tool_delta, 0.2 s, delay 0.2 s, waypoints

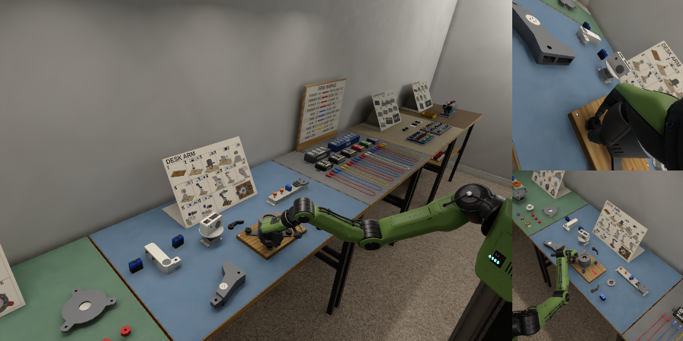R 101 783 913, 6 98 20, -97 0 26, 16, tips 16 25 124, 15 68 126, 7 44 69, -10 42 61. Base. Camera 826, 3 46 89, 100 -6 0

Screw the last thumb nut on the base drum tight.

R500501500500500501487t485510500i515491499m500500500r500500499 B500500500
